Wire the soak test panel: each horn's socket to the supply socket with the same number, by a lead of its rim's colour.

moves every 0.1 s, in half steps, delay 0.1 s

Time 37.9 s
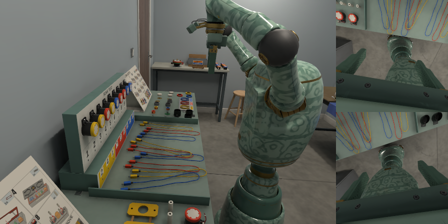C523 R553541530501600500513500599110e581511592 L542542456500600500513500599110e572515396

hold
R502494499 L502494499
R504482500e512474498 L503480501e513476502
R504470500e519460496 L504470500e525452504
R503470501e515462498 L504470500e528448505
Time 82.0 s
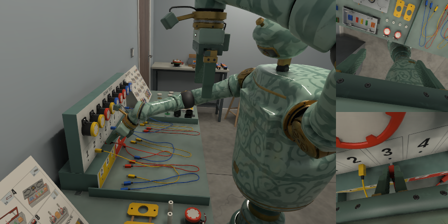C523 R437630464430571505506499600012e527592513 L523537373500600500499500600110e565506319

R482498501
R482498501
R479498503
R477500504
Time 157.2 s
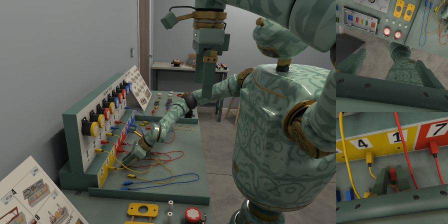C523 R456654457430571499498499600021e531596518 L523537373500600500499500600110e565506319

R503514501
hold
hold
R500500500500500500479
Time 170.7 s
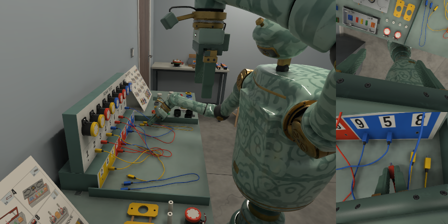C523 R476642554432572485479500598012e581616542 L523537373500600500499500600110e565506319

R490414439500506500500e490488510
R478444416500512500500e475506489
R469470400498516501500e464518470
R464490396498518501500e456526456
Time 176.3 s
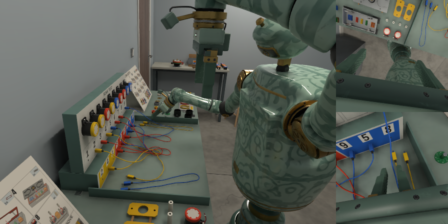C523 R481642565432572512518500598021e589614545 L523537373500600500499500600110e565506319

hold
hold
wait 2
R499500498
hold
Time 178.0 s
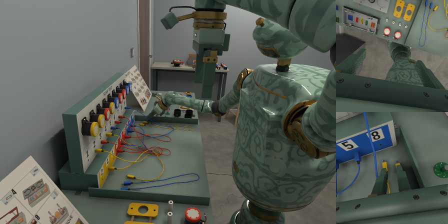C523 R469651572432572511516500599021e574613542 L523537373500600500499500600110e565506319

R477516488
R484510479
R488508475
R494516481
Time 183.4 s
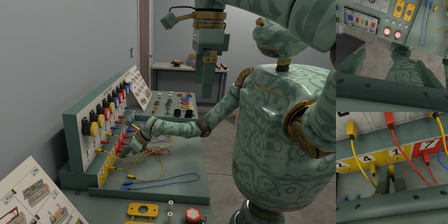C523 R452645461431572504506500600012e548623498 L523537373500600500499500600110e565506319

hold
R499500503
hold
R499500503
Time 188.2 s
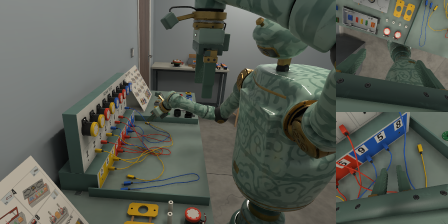C523 R479638548440572535550500586021e580619538 L523537373500600501499499600110e565506319

R526530603
R522526587
R516520565
R510510534
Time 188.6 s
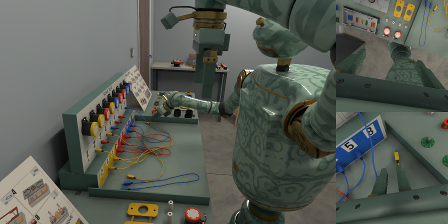C523 R484644566441572536551500586021e587614545 L523537373500600500499500600110e565506319

hold
hold
hold
R483516510502502499500
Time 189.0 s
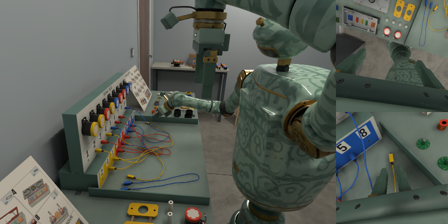C523 R484645568441572536551499586021e588614545 L523537373500600500499500600110e565506319

R463534521502504499500
R450548529500504500500
R448552530500504500500
R461542524
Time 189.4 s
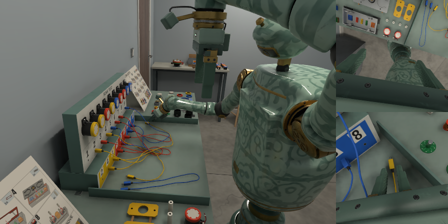C523 R475653573442572538553499585021e578615542 L523537373500600500499500600110e565506319

R474530515
R488514507
hold
hold
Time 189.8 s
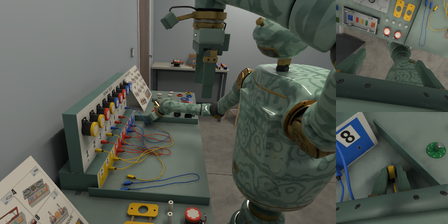C523 R471658575442572538554499584021e574615540 L523537373500600500499500600110e565506319

R500500500500500500479
hold
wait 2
R502496499
R502476496
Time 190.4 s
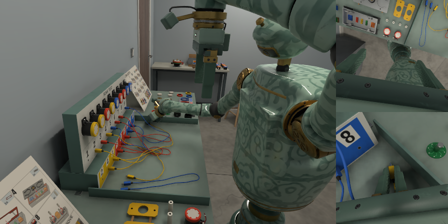C523 R471658575442572538554498584012e574615540 L523537373500600500499500600110e565506319

R505450493
R507420489
R506402483e503480521
R504398466500498500500e496480518
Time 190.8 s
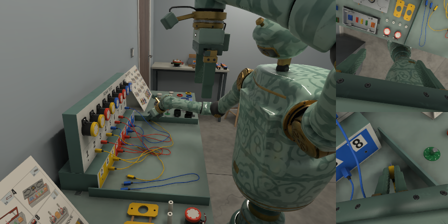C523 R472646573442572538554499584012e575613543 L523537373500600500499500600110e565506319

R501408444500496500500
R493436419500492500500
R489466400500490500500
R485488389500488500500
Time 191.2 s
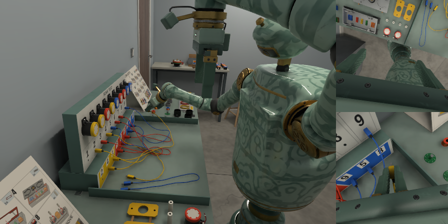C523 R471629557440572535550498587012e572613542 L523537373500600500499500600110e565506319

R483496385500488500500
R481500386500488500500
R483500385500488500500
R485500384498488501500
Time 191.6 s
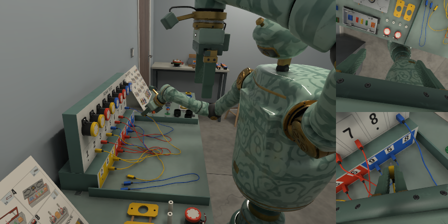C523 R468629536438572531543498590012e566618533 L523537373500600500499500600110e565506319

R484500387498488501500
R484502387500488500500
R483500385500488500500e464512445
R483500385500488500500e464510445
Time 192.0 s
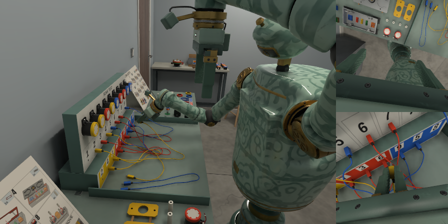C523 R464629509435572525534498594012e559622521 L523537373500600500499500600110e565506319

R484500387499488498500e466508441
R483500385498486501500e467506438
R484500387498486501500e470502439
R486502386500488500500e469500437
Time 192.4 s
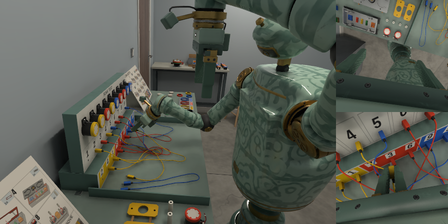C523 R461629488433572519526499596012e552623508 L523537373500600500499500600110e565506319

R484500387500488500500e469494437
R484500387500488500500e471490436
R484500387498488501500e472488438
R486500386498488501500e472484438
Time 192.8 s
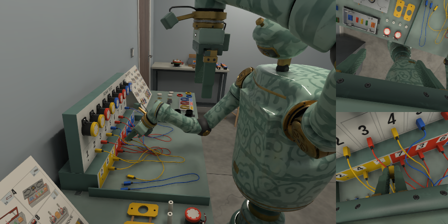C523 R458629465432572514518498598012e546621495 L523537373500600500499500600110e565506319

R484500387500488500500e472480438
R476500389500488500500e467470438
R465502393500488500500e464460440
R443502413498490501500e453446446
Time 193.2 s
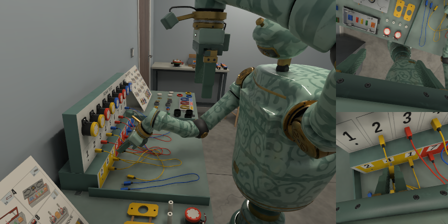C523 R454629441431572508510498599012e539615481 L523537373500600500499500600110e565506319

R424504431498492501500
R423506458
R438504480
R466500496
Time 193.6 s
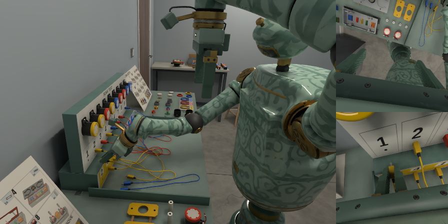C523 R439631428431572506506498600012e530602472 L523537372500600500499500600110e565506319

hold
hold
R501500502
R498500501
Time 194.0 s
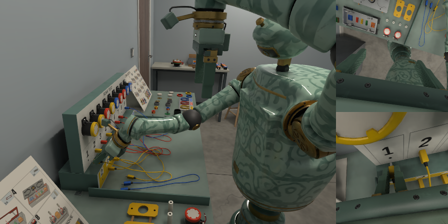C523 R437631428430571505506499600012e529601472 L523537373500600500499500600110e565506319

R495496503499500498500
R490494503
R486494503
R483496503
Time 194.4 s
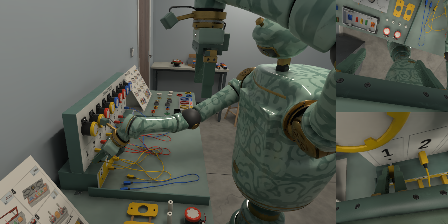C523 R435630428431572505506499600012e528599471 L523537373500600500499500600110e565506319

R482498501
R479498500
R476500502
R474500503
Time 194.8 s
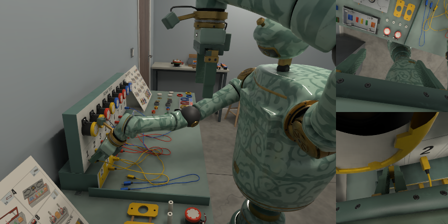C523 R433630428432573505506499600012e527595469 L524537373500600500499500600110e565506319

hold
R486500503
R494500501
R503500501
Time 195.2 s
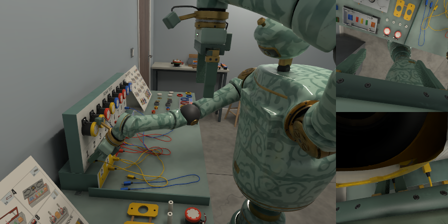C523 R431630428432573505506499600012e526594469 L524537373500600500499500600110e565506319

R505500502
hold
hold
hold
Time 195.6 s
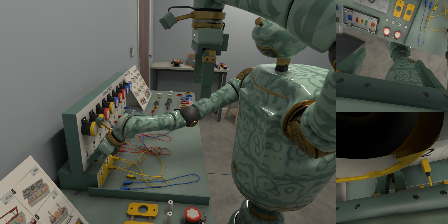C523 R431630428431572504505499600012e527596470 L523537372500600500499500600110e565506319

R504500500500500500510
R504500500500500500509
R507496501
R521484500
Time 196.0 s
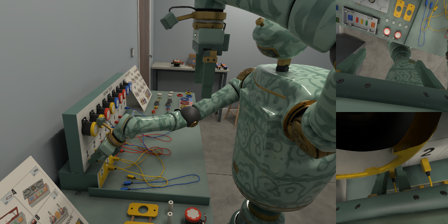C523 R432630428430572504505499600021e527597470 L523537373500600500499500600110e565506319

R540474498
R569480495e527550519
R593496498500502500500e541566520
R601516504500506500500
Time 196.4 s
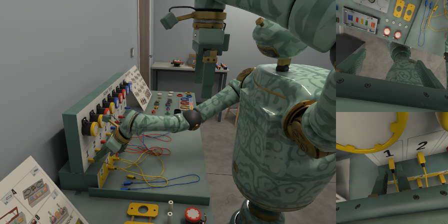C523 R445627428430572504506499600021e533607474 L523537373500600501499499600110e565506319

R599532513502510499500
R596544519502514499500
R593550523502518499500
R592552524500518500500e571556508
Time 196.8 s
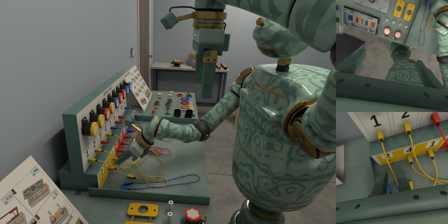C523 R463633431431572509513499599021e547621476 L523537373500600501499499600110e565506319

R589550523499518498500e569548512
R572542521499514498500
R553530516502512499500
R530518508
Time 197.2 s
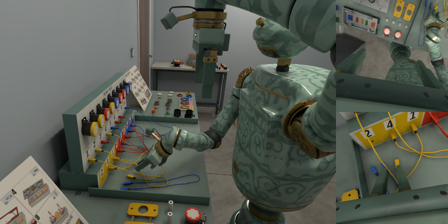C523 R480643436433572517524499597021e559629478 L523537373500600500499500600110e565506319

hold
hold
hold
R479510516500502500500
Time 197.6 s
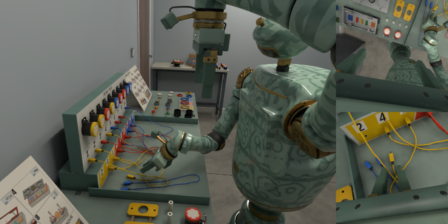C523 R481643436433572518525499597021e561630478 L523537373500600500499500600110e565506319

R458520528
R444534527498502501500
R443542516
R455538502e467482512
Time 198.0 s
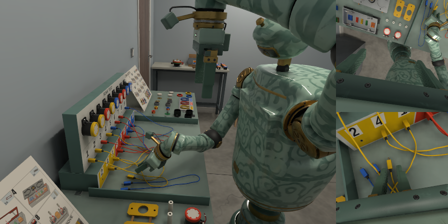C523 R472649440433572519527499596021e555627482 L523537373500600500499500600110e565506319

R472528495
R487522494
R498520497
R502514499
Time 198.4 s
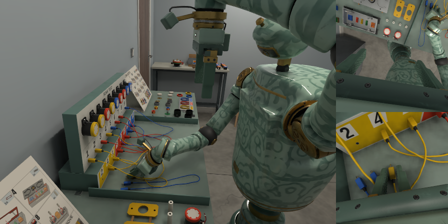C523 R467655440433572519527499596021e552626482 L523537373500600500499500600110e565506319

hold
hold
R502498499500500500479
hold
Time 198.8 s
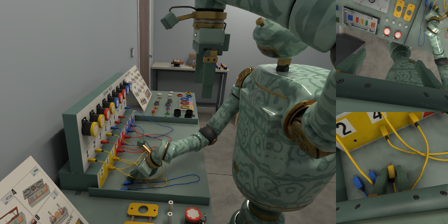C523 R467657440433572519527499596021e552626483 L523537373500600500499500600110e565506319

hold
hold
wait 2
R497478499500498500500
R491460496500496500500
